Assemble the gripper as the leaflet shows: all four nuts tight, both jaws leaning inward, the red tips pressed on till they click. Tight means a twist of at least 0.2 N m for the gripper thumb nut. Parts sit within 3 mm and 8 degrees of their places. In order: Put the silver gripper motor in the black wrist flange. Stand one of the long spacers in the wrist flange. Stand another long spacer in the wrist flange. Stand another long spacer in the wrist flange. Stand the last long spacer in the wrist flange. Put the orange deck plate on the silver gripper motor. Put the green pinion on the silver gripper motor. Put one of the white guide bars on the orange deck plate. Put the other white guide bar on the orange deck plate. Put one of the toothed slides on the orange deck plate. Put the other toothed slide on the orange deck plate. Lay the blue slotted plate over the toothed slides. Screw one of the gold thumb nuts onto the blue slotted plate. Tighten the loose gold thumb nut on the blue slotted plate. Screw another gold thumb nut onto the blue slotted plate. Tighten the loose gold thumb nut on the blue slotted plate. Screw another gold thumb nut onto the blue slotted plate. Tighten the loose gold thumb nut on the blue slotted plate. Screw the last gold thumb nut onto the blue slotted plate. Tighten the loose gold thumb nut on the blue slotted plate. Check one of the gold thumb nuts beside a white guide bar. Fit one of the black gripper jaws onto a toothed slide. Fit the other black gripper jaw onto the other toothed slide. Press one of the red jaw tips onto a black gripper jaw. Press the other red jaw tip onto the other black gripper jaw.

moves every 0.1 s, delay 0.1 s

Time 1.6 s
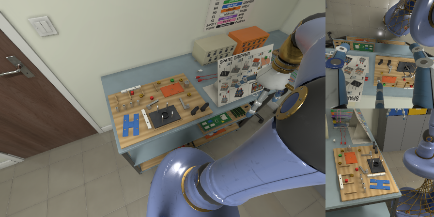C555 R589601333500600500400500501142t500418647i571541647m429541647e544526266 E501556

hold
Rt500506500i495497500m505497500
Rt500512500i490494500m510494500
Rt500511500i490494500m510494500
Rt500509499i491495499m509495499
Rt500506500i491495500m509495500
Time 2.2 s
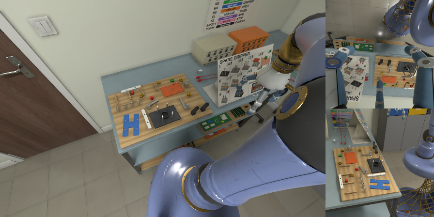C555 R589601333500600500400500501120t500432647i559534647m441534647e545526266 E501556

Rt500505500i490495500m510495500
Rt500506500i490494500m510494500
Rt500507500i490494500m510494500
Rt500508500i490494500m510494500
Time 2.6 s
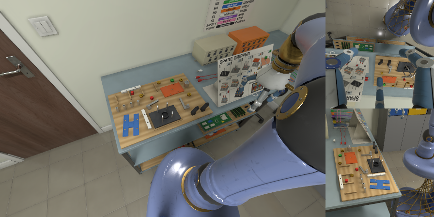C555 R589601333500600500400500501096t500439647i547527647m453527647e545526266 E501556

Rt500508500i490494500m510494500
Rt500508500i490494500m510494500
Rt500508500i490494500m510494500
Rt500508500i490494500m510494500
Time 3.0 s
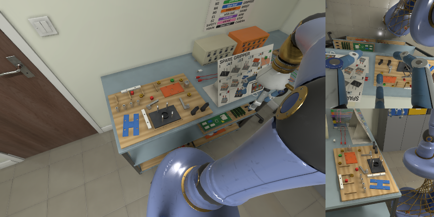C555 R589601333500600500400500501071t500450647i535520647m465520647e545526266 E501556

Rt500511500i495497500m505497500
Rt500512500i496498500m504498500
Rt500512500
Rt500504499i492495498m508495498
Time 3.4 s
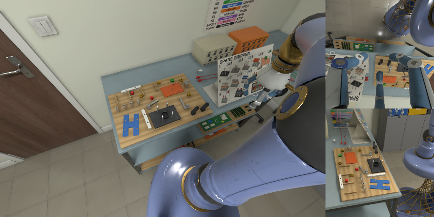C555 R589601333500600500400500501052t500464647i528516647m472516647e545526266 E501556

Rt500512496i481489492m519489492
Rt500503499i497498499m503498499
Rt500500501i507504502m493504502
hold
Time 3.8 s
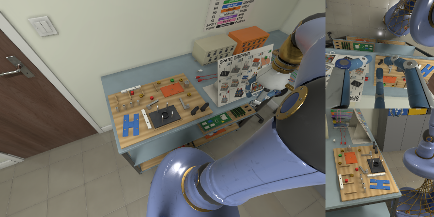C555 R589601333500600500400500501037t500470645i521512645m479512645e545526266 E501556

hold
hold
B502500505
B506498517
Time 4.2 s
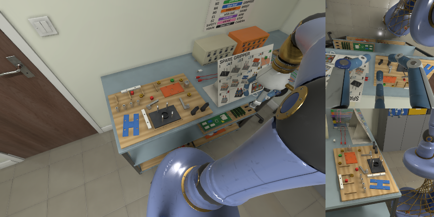C555 R589600333500600500400500501047t500468646i527516646m473516646e544526266 E501556

B512497532
B517496546
B522495558
B524495565
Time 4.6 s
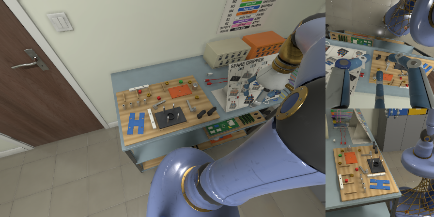C555 R589600333500600500400500501047t500468646i527516646m473516646e545526266 E501556

B525495568
B525495567
B523495562
B520495553
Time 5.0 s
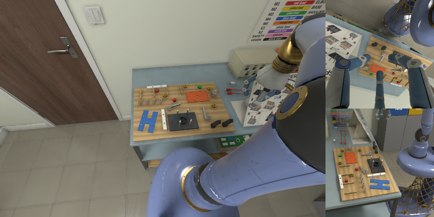C555 R589601333500600500400500501047t500468646i527516646m473516646e544526266 E501556

B515496541
B510498526
hold
hold
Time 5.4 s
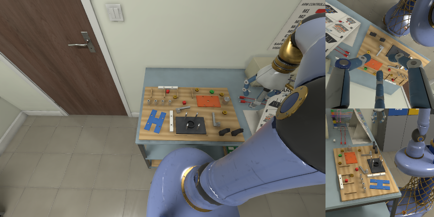C555 R589601333500600500400500501047t500468646i527516646m473516646e545526265 E501556

hold
hold
hold
E490501
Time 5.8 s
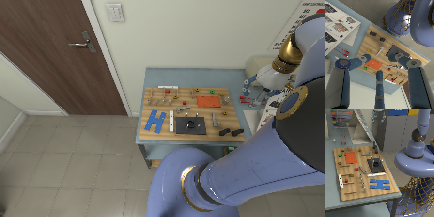C555 R589601333500600500400500501047t500468646i527516646m473516646e545526266 E501556

E468503
E445505
E434506
E447505
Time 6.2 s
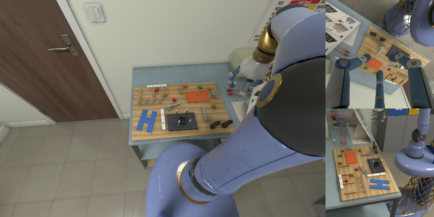C556 R569600348500600500401500483047t500468646i527516646m473516646e538526273 E491557

hold
hold
hold
hold
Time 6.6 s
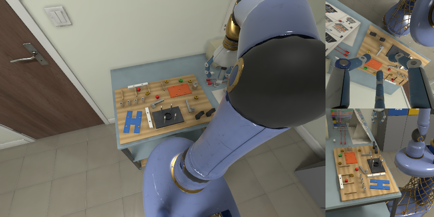C557 R556600355500600500404500472047t500468646i527516646m473516646e533526277 E485557

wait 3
R500500502500501500500
R501501508500503500500
R501503518500507501500
R502506530500512501500
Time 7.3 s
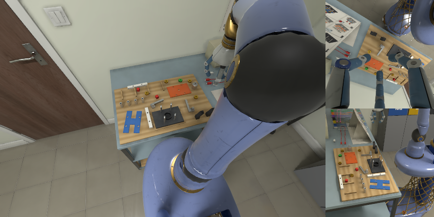C557 R557601359499600500403499478047t500468646i527516646m473516646e533526282 E485557

R503510541500516501500
R503515550500519501500
R503520555500521501500e494518558
R502525557501521500500e493524558
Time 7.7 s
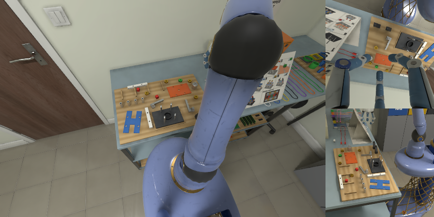C557 R558607379497600498400498505047t500468646i527516646m473516646e531532304 E485557

R500530556501519499500e494529554
R500533552501518499500e495532550
R499533545502516499500e495531542
R497530537502513498500e495528533
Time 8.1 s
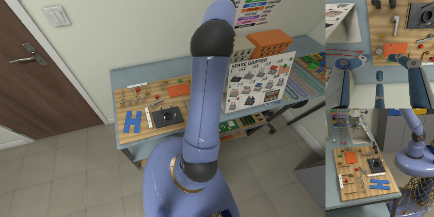C557 R558621401499600498405499532047t500468646i527516646m473516646e529546327 E485557

R496524527502510499500e496522524
R498516517502506499500
R499508508
hold
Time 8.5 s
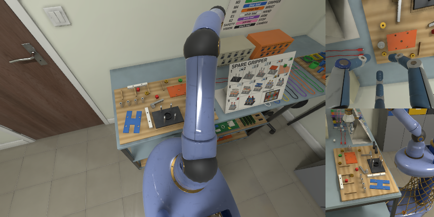C557 R557629410500600500409500541047t500468646i527516646m473516646e528553334 E485557

hold
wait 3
R500499500
hold
hold
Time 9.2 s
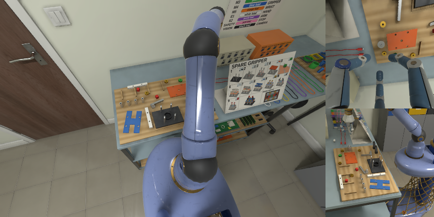C557 R556629410500600500409500541047t500468646i527516646m473516646e528552334 E485557

R500500500500501500500
R500502500500503500500
R499505500500505500500
R499509500500510501500
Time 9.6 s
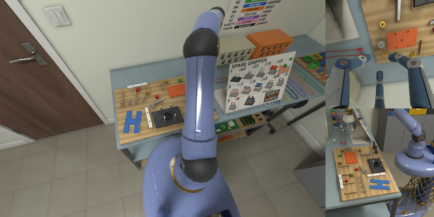C557 R556630410500600500411500545047t500468646i527516646m473516646e527553334 E485557

R499513500500515501500
R499518500499521500500
R498522500499525500500
R498523501500525500500
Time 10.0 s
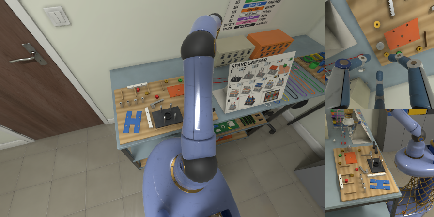C557 R556637410500600499428500570047t500468646i527516646m473516646e526555337 E485557

R499523500500524500500
R499520500500521500500
R499516500500515500500
R499510500501509500500
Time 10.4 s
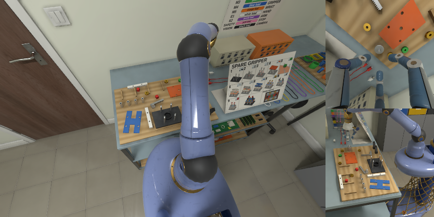C557 R555646410500600499453501588047t500468646i527516646m473516646e524559339 E485557

R499505500501504500500
R500502500500502500500
hold
hold
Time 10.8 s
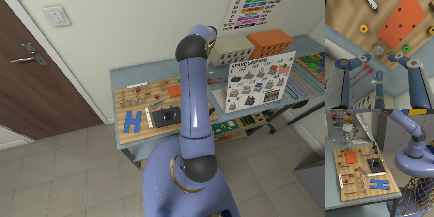C557 R555648410500600499457500590047t500468646i527516646m473516646e523559339 E485557

hold
R500508499e496503502
R500516498
R501520498
R501522497
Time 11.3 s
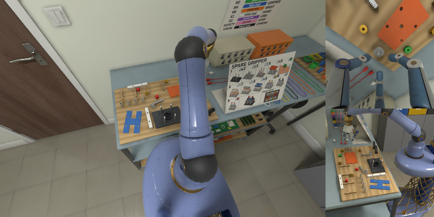C557 R555653409500600499457500590047t500468646i527516646m473516646e522561341 E485557

R501524497
R501523498
R501520499
R499517500
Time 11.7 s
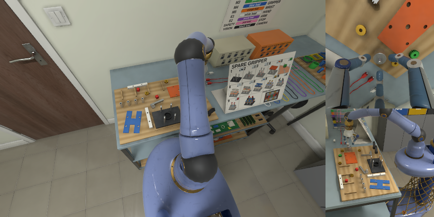C557 R556663408500600499457500590047t500468646i527516646m473516646e523565343 E485557

R499512500
R500507500
R500503500
R500501500
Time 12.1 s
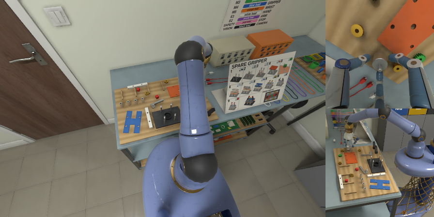C557 R555668408500600499457500590047t500468646i527516646m473516646e523566344 E485557

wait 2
Rt500502500i498499500m502499500
Rt500504500i496498500m504498500
Rt500504500
Rt500504500i496498500m504498500
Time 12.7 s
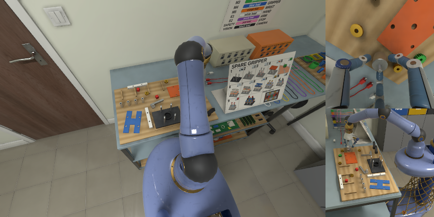C557 R555668408500600500457500590042t500471646i525514646m475514646e523566344 E485557

Rt500504500i496498500m504498500
Rt500504500i496498500m504498500
Rt500504500i496498500m504498500
Rt500499500i501500500m504498500
